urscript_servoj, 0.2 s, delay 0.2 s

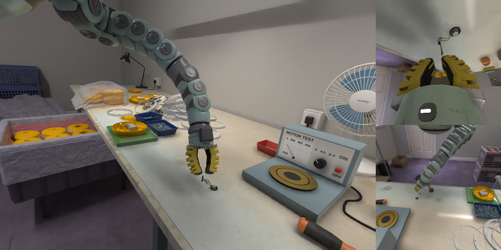R joints 5 22 36 -10 -20 -13 97, 257 -367 70, -52 -22 -83, 39 -92 0, 16. Torso joints 637. Camera -183 -376 335, 94 13 -31, 16 -98 8
servoj([0.0815, 0.3923, 0.6287, -0.1725, -0.3405, -0.2335, 1.6957])
rq_move(209)
set_torso([0.637])

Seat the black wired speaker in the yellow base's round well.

servoj([0.5256, 0.5229, 0.6101, -0.2454, -0.5953, -0.1668, 1.4717])
rq_move(214)
set_torso([0.636])
